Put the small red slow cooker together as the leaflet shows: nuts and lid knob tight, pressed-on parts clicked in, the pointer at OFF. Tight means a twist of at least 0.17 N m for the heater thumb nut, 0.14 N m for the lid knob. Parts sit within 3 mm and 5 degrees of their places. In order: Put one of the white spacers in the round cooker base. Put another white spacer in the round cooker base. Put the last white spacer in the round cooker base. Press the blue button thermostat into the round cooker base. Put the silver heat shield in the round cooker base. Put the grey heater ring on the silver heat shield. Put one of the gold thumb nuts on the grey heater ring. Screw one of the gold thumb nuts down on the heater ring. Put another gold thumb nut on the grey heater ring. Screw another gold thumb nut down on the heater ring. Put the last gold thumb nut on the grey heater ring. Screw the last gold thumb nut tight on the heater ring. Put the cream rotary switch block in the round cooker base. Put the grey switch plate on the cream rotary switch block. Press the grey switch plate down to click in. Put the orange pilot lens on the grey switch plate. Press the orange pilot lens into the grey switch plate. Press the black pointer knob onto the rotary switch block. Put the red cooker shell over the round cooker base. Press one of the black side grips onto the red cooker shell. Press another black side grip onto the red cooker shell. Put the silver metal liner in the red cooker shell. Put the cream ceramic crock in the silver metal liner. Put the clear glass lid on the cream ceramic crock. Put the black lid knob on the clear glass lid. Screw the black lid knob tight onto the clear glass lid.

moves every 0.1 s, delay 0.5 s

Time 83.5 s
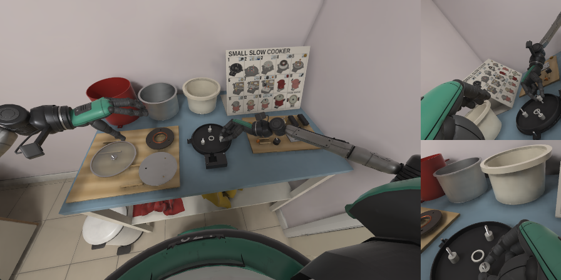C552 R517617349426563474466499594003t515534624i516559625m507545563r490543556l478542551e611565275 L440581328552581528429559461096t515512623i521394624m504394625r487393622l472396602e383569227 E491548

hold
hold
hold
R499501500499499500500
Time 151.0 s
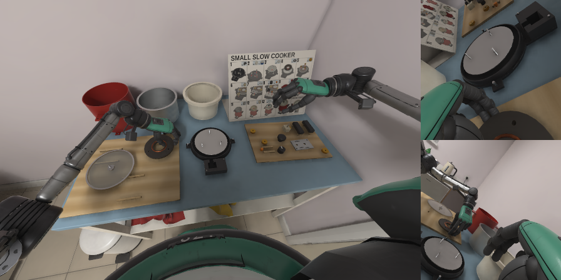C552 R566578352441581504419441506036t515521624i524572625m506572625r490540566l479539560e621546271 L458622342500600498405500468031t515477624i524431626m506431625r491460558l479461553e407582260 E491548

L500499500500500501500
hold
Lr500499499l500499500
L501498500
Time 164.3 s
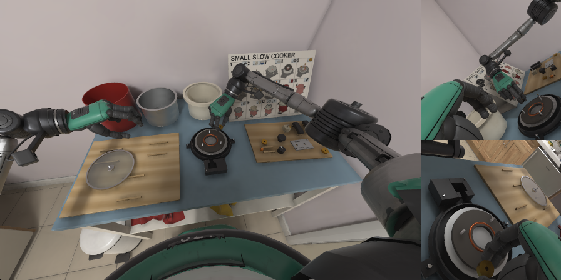C552 R510610359499600501425500434018t515529624i524562625m506562625r490542556l478542551e569556308 L442580323551582528428558461046t515484625i524423625m506423625r490460566l479461560e396586226 E491548

R500499500
hold
R500500500
R500502499
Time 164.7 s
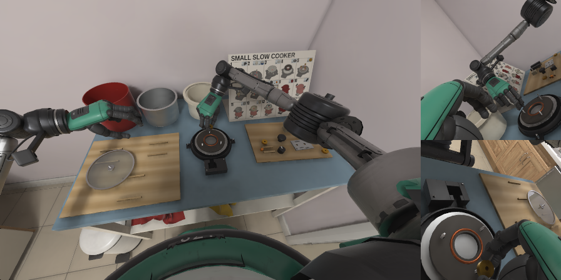C552 R502609358499600501435500424017t515530624i524562625m506562625r490543556l478542551e559555310 L442580323551582528428558461046t515484625i524423625m506423625r490460566l479461560e396586226 E491548

R500504499500500499500
R500505499
R500505500
R500506500
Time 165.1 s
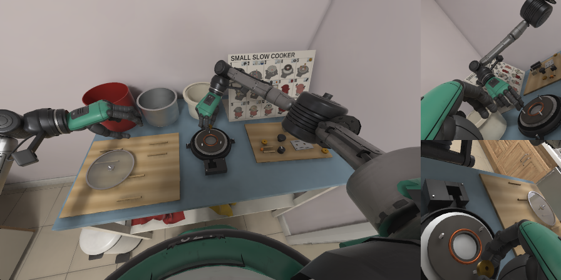C552 R502609358499600501435500424017t515530624i524562625m506562625r490543556l478542551e559555310 L442580323551582528428558461046t515484625i524423625m506423625r490460566l479461560e396586226 E491548

R500505499499500499500
R500505499
R500505500
R500506500
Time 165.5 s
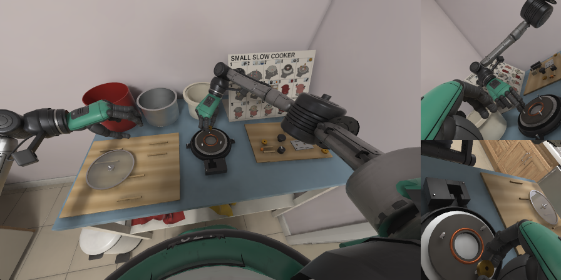C552 R502611358500600501435501424017t515530624i524562625m506562625r490543556l478542551e558555310 L442580323551582528428558461046t515484625i524423625m506423625r490460566l479461560e396586226 E491548

R500505500
hold
hold
R501499500501502501500t501509498
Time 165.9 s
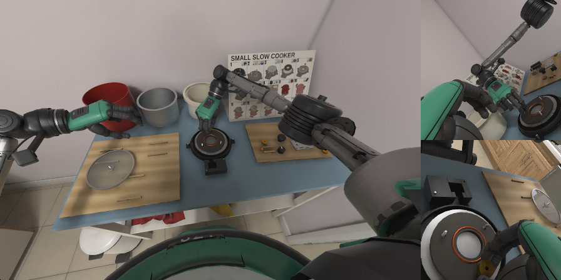C552 R502614358501600500435500424017t515530624i524562625m506562625r490543556l478542551e556556310 L442580323551582528428558462046t515484625i524423625m506423625r490460566l479461560e396586226 E491548

R501499500501507501500t501510498i499493498
R502499501500526501500e536508494
R502500501500545501500
R502500500500554501500t502510497
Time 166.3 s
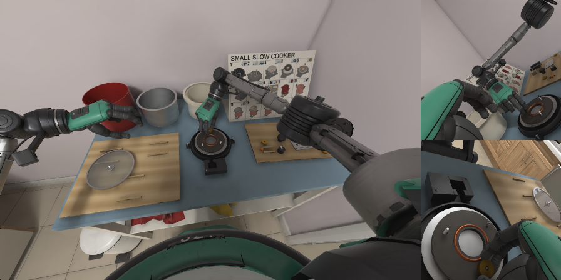C552 R502615358501600500435500424017t515529624i524562625m506562625r490543556l478542551e556556310 L442580323551582528428558462046t515484625i524423625m506423625r490460566l479461560e396586227 E491548

R502500499500553501500t502512497i498491498m500495499e553506480
R501500499500539501500t503513496i498491497m500494498
R500500499500525501500t503513496i498490497
R500500499500518500500m500493497
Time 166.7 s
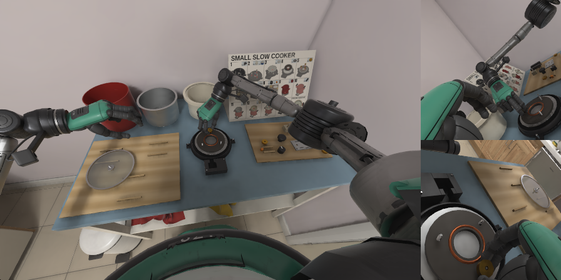C552 R502615358500600500412500452017t515530624i524562625m506562625r490543556l478542551e570560307 L442580323551581528428558462046t515484625i524423625m506423625r490460566l479461560e396586226 E491548

R500500499500516500500t504514496
R501500499500515500500
R501500499500515500500
R501500499500517500500
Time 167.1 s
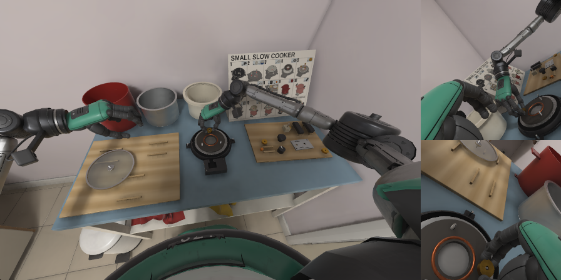C552 R502615358499600500400499509017t514530624i524562625m506562625r490543556l478542551e586561301 L442580323551581528428558462046t515484625i524423625m506423625r490460566l479461560e396586226 E491548

R501500499500527499500
R501500498500537499500
R500500498500544500500
R500500498500550500500
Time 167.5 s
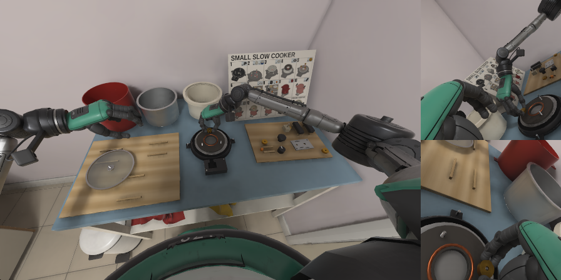C552 R502615358499600500405499532017t514530624i524562625m506562625r490543556l478542551e590561299 L442580323551582528428558461046t515484625i524423625m506423625r490460566l479461560e396586226 E491548

R499500499500553500500
R499500499500555499500
R499500499500556499500
R498500499500556499500
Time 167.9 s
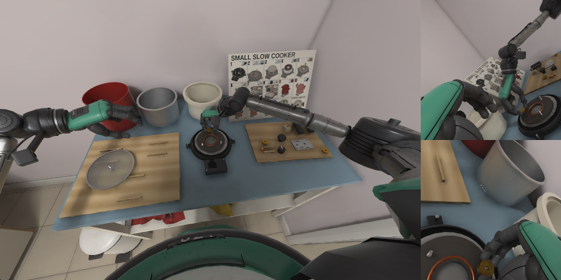C552 R502615358499600500433500574017t514531624i524562625m506562625r490543556l478542551e592562297 L442580323551582528428558461046t515484625i524423625m506423625r490460566l479461560e396586226 E491548

R498499499500556499500e446512508
R498499500500557499500t505514496i498490497m499494498
R497499500499553499500e446499507
R496500499499543499500e462475517
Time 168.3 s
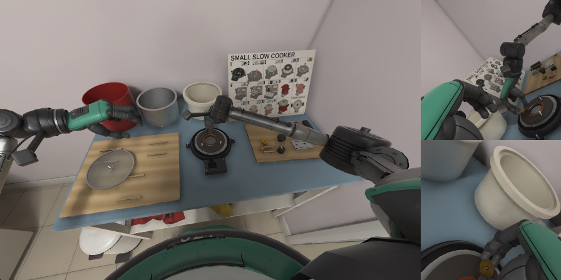C552 R502615358498600500506500600017t515530624i524562625m506562625r490543556l478542551e580570298 L442580323551582528428558461046t515484625i524423625m506423625r490460566l479461560e396586226 E491548

R496500499499535499500e474458523
R498499500499532499500e477460519
R499499500499521499500e483477510
hold
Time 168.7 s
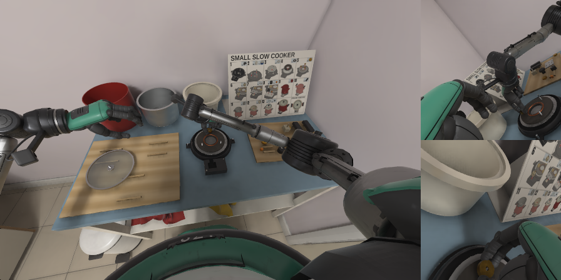C552 R502615358498600501577501564017t515530624i524562625m506562625r490543556l478542551e558574301 L442580323551582528428558462046t515484625i524423625m506423625r490460566l479461560e396586227 E491548

hold
Rt503513496
Rt502510497i498491497m500495498
Rt501504499i499497499m500498499
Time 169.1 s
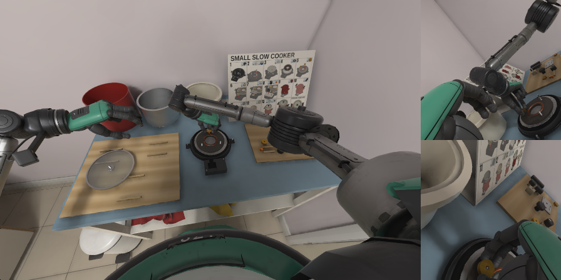C552 R501615358500600502597500524016t516531624i524562625m505562625r490543556l478542551e549560308 L442580323551582528428558461046t515484625i524423625m506423625r490460566l479461560e396586226 E491548

Rt500499500i500501500m500501500e500495502
R498499500500498500500i500501500m500501500
R499499500500494500500t500498500i500501500m500502500e505491503
R499499500500477500500t500497500i500502500m500502500e520483506
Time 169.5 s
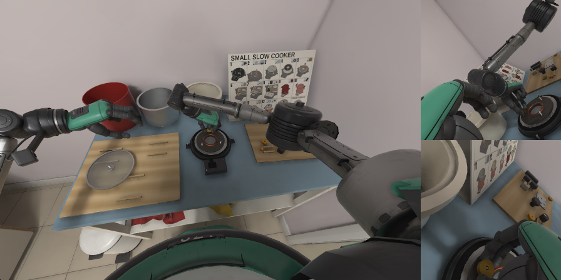C552 R501615358500600501597500523016t516531624i524562625m505562625r490543556l478542551e549560308 L442580323551582528428558462046t515484625i524423625m506423625r490460566l479461560e396586226 E491548

R500499500500457500500t500496500i500503500m500503500
R502500499500447500500i500503499m500502499e546484503
R502500498500445500500
R502500499500445500500i500502500m500501500r500499502l500499501
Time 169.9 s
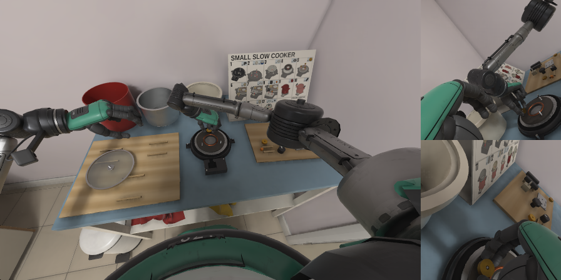C552 R501615358500600501596500527020t516529624i525565626m505565625r490543556l478542551e550557309 L442580323551582528428558462046t515484625i524423625m506423625r490460566l479461560e396586226 E491548

R502500500500445500500m501501500r500498506l501498505
R502499500500445500500i499500500r500499504l500499504
R502499501500445500500t499499500r500499503l501498504
R502500501499448501500r500499505l500499504e530486489
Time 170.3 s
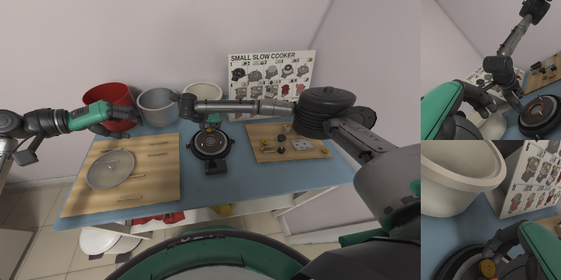C552 R501615358499600501554499584027t516526624i525568625m505568625r490543556l478542551e567550311 L442580323551581528428558462046t515484625i524423625m506423625r490460566l479461560e396586226 E491548

R502500501499453501500l501499504
R501499502500457501500r500500504l500501503
R501499502500462501500l500500501
R501498503500466501500
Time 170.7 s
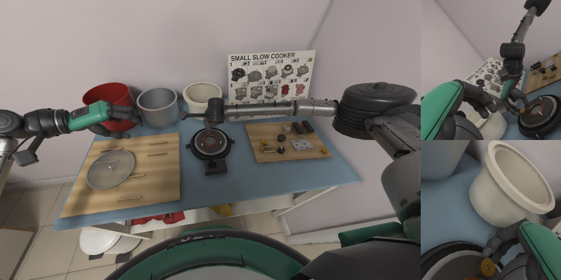C552 R502615357500600501475500597028t516525624i524569625m506569625r490541560l478540555e586546306 L442580323551581528428558462046t515484625i524423625m506423625r490460566l479461560e396586226 E491548

R501499503500467501500
R500499502500465501500e492517502
R499499501500463500500e486528502
R499499501500461500500e479531503
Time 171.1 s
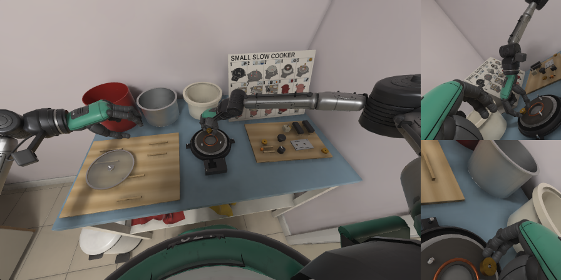C552 R502615357500600500421500562029t515525624i524569625m506569625r490540566l478539559e591541304 L442580323551582528428558461046t515484625i524423625m506423625r490460566l479461560e396586226 E491548

R500500501500455501500l501500501
R500501501500448500500
R499500501500444500500
R498499501500449500500
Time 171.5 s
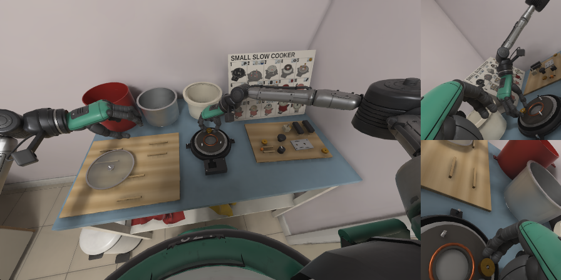C552 R502615358500600501401500515029t515525624i524569625m506569625r490540566l478539559e588547305 L442580323551582528428558461046t515484625i524423625m506423625r490460566l479461560e396586226 E491548

R499498500500470500500
R500499500500489499500
hold
hold
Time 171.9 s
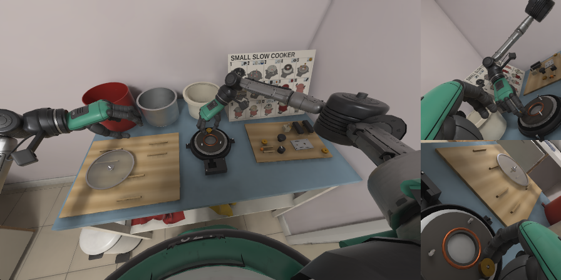C552 R502615358499600501417499444029t515525624i524569625m506569625r490540566l479539560e569553309 L442580323551582528428558461046t515484625i524423625m506423625r490460566l479461560e396586226 E491548

R501500501501501498500t500502500i500498500m500498500
Rt500504500i500496500m500496500
R500499501501501498500i500496500
Rt500503500i500496500m500496500
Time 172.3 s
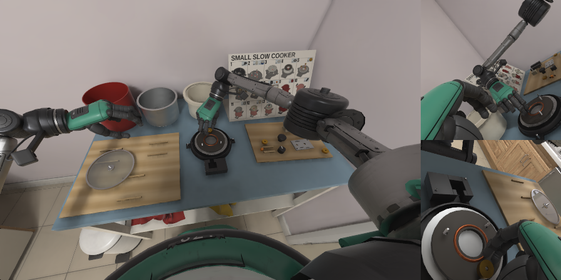C552 R502615358498600500435499424029t515525624i524569625m506569625r490540566l479539560e558552311 L442580323551582528428558462046t515484625i524423625m506423625r490460566l479461560e396586227 E491548

R501500501500501500500t500503500i500501500m500496500
R501500500500502500500t500503500i500501500m500501500
R501500500500505500500t500503501m500501500
R501500500500510500500t500501500e515498499
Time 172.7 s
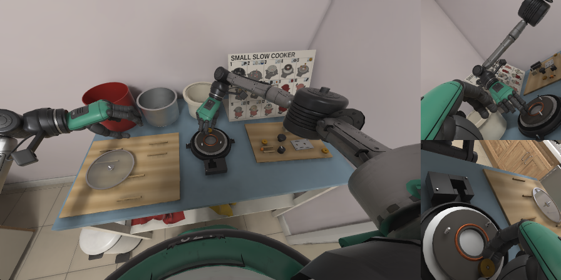C552 R502615358501600501435501424023t515528624i524566625m506566625r490540566l479539560e558552311 L442580323551582528428558461046t515484625i524423625m506423625r490460566l479461560e396586226 E491548

R501500500501527500500t500502499i500497499m500496499l500500499
R501500500501545500500t501507498i499495499m500494499r500500497l500500498
R502500499501554501500t501509497i499494499m500494498l501500497e560500484
R502500499501554501500t501510497i499494499m500494498r500500497
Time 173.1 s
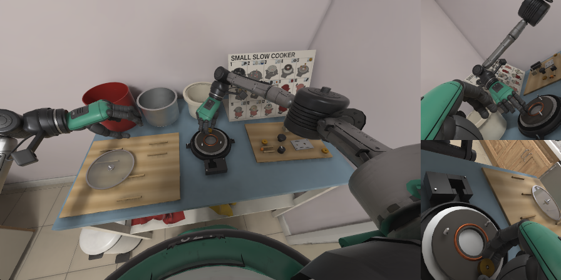C552 R502615359501600501432501427021t515530624i524567625m506566625r490540566l479539560e559552311 L442580323551582528428558462046t515484625i524423625m506423625r490460566l479461560e396586226 E491548

R501500499501548501500t501511496i499493498m500493497r500500497l501501497
R501500499501542501500t501512497i499492498m499492497r500500497e526487491
R501500499501539501500t501512496r500500497l500500498
R500500499501538501500r500500497l500500498e511495495
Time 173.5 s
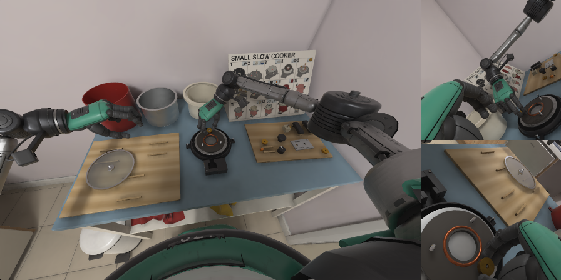C552 R502615359502600501403502476018t515532624i524566625m506565625r490540564l479539558e579552307 L442580323551581528428558462046t515484625i524423625m506423625r490460566l479461560e396586227 E491548

R500500499501538501500l500500498
R500500500501536501500r500501497l500501498
R500500500501528500500
R500499501500520500500
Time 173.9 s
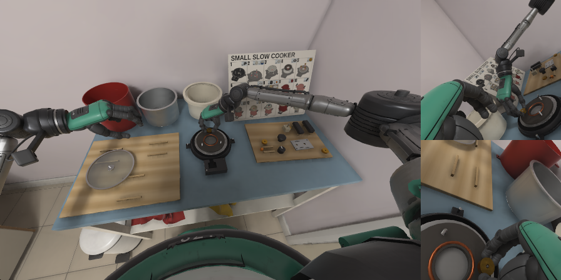C552 R503615358502600501408501540017t515533624i524565625m506564625r490540560l479539555e591547303 L442580323551581528428558462046t515484625i524423625m506423625r490460566l479461560e396586226 E491548

R500499501500517500500t502509497i498494498m501496498r499501499l500501499
R500499501501516500500t502508498i498495499
R500499500501516500500r500501499l500501499
R500499500500516500500m500497499r500502499e492502504
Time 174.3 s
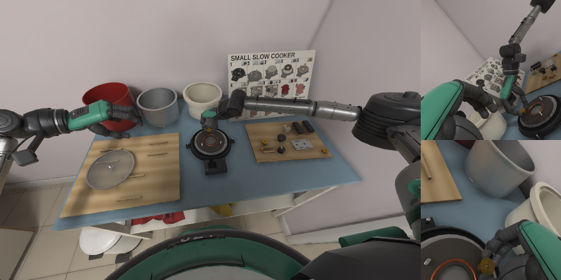C552 R502615358501600501438499579017t515533623i524565625m505563625r490541557l479540552e592549302 L442580323551582528428558462046t515484625i524423625m506423625r490460566l479461560e396586227 E491548

R499500500500525500500
R499500500500540500500m500498500
R499500500500551500500t502511497i499495498e462513511
R498500500501555500500t502513496i499494498m500497499
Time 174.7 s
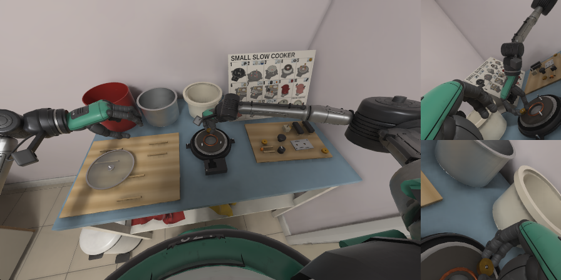C552 R502615358501600502460499592018t515531624i523565626m506563624r490542556l478541551e590552302 L442580323551582528428558462046t515484625i524423625m506423625r490460566l479461560e396586226 E491548

R498500501501547500500t503514496
R499499501500532499500e469506505
R499499501500522499500
R499500501500519500500t505514496
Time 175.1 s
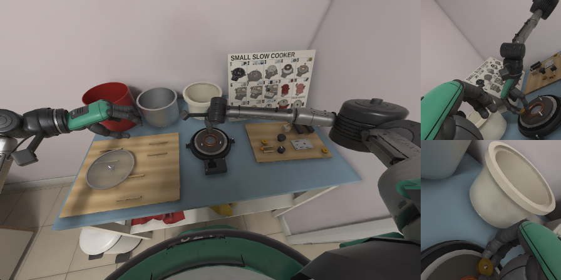C552 R502615358500600501513499599017t514531624i523565625m506562625r490543556l478542551e580556306 L442580323551582528428558462046t515484625i524423625m506423625r490460566l479461560e396586227 E491548

R499500500500518500500
R499499501500518500500
R499499501500526500500e475502501
R499500501500541500500e463492503
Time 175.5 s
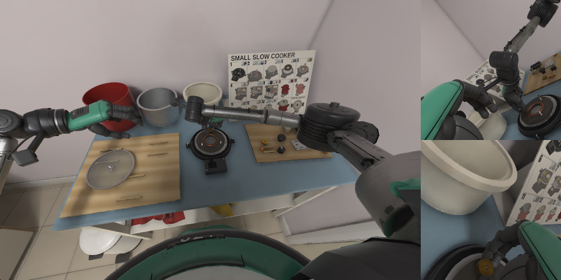C552 R502615358501600502562498579017t513531624i523564625m506562625r490543556l478542551e566559308 L442580323551582528428558461046t515484625i524423625m506423625r490460566l479461560e396586226 E491548

R499500501500539500500e465487504
R499499501500520500500
hold
R501499501499501501500
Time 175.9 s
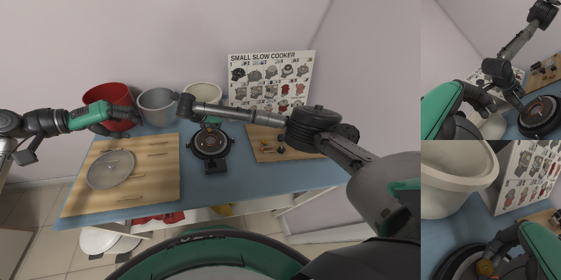C552 R502615358500600502583498555017t514532624i523565625m506562625r490543556l478542551e557561308 L442580323551582528428558462046t515484625i524423625m506423625r490460566l479461560e396586227 E491548

Rt505513496i499493498m499496498
R500500500
Rt505511497m500497499
R500499500500499500500t502505499i500497499m500499500
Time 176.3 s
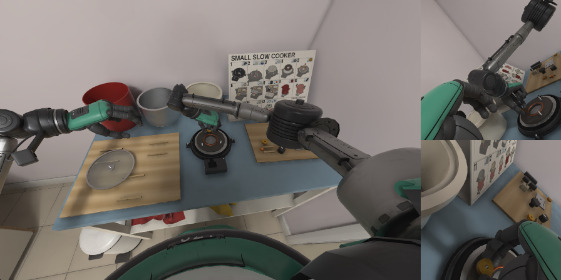C552 R502615358501600502597498523017t514532624i523565625m506563625r490543556l478542551e549558309 L442580323551582528428558462046t515484625i524423625m506423625r490460566l479461560e396586227 E491548

R499499501t499500500i500499500m501500500e499495502
R499499501500498500500t499499500i500501500m500501500e500493502
R499499500500497500500t500499500i500501500m500502500e501493503
R499499500500485500500t500498500i500502500m500502500e512493503
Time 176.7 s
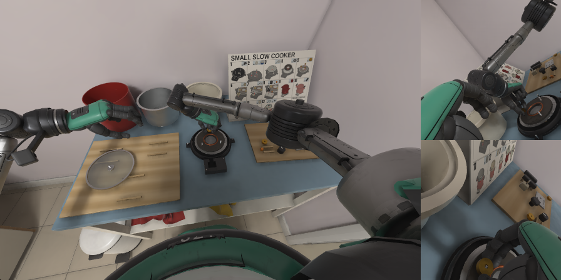C552 R502615358500600502597499522017t515532624i523565625m506562624r490543556l478542551e549558309 L442580323551582528428558462046t515484625i524423625m506423625r490460566l479461560e396586226 E491548

R500500500500464500500t500497500i500502500m500503500
R501499500499450500500i499502500
R502500499499445499500i500501500e548486501
R502500499499445499500i500499500
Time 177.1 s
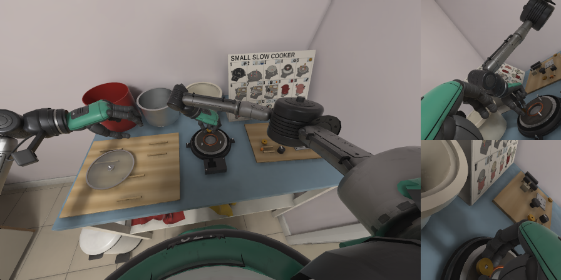C552 R501615358501600502597499525020t514530624i524567625m506564625r490543556l478542551e549556310 L442580323551582528428558462046t515484625i524423625m506423625r490460566l479461560e396586227 E491548

R501500499499445500500t500499500m500501500r500499502l500499501
R501499500499445500500t501498500i500499500r500498504l500499503
R502500500499445500500r500499503
R502500500499447501500r500497504l501498503e535487487
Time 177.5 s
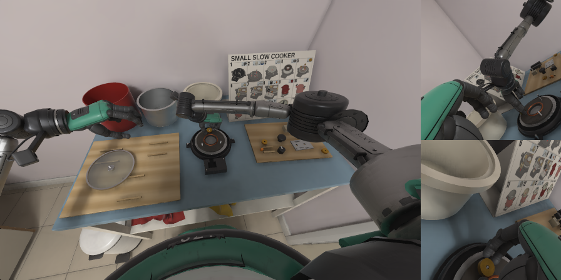C552 R501615358501600502561498579026t514528624i523570626m506567625r490543556l478542551e565552311 L442580323551581528428558462046t515484625i524423625m506423625r490460566l479461560e396586226 E491548

R501500500499451501500r500498503l501499504
R501500501499455501500r500499503l501499504
R501500501499460501500
R501499501499465501500m501500500r500500502
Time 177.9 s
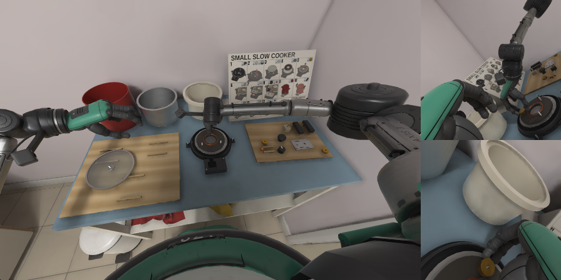C552 R502615358502600501483500599027t514526624i523568626m506568625r490542559l478540553e584547306 L442580323551581528428558462046t515484625i524423625m506423625r490460566l479461560e396586226 E491548

R500499502499467501500r500501501
R500499502499466501500r500501501
R500499501500464500500
R500499501500463500500t500499500r500500501l500500501e484524503
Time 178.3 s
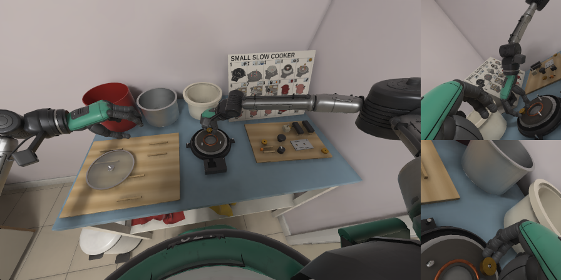C552 R502615358502600501425501566028t515526624i523569626m506569625r490540563l479539558e591542304 L442580323551582528428558461046t515484625i524423625m506423625r490460566l479461560e396586226 E491548

R499500501499457500500r500500502
R500501501499450500500l500500501
R499499501499445500500
R499500500499445499500
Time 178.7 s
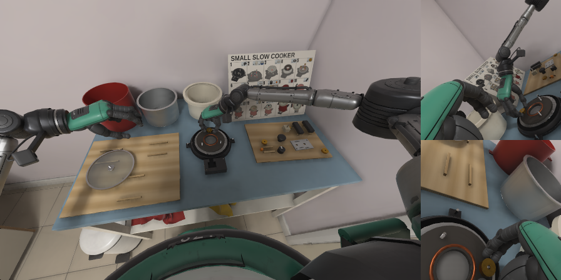C552 R503615359501600501402501521028t515526624i523568626m507569625r490541564l479539558e588545305 L442580323551582528428558461046t515484625i524423625m506423625r490460566l479461560e396586226 E491548

R498499500500460499500
R499498500500483499500
R501499500500496499500
R502500500
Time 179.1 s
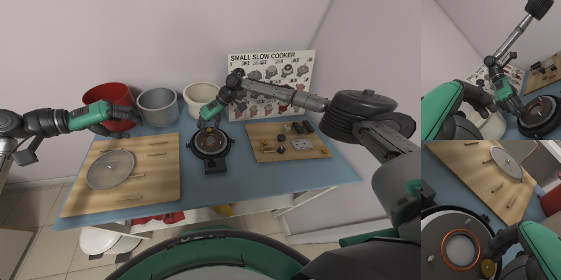C552 R502615359500600501412501452029t515525624i523568626m507569625r490540566l479539559e571552309 L442580323551582528428558461046t515484625i524423625m506423625r490460566l479461560e396586226 E491548

hold
hold
hold
R499500501t500503500i500496500m499496500
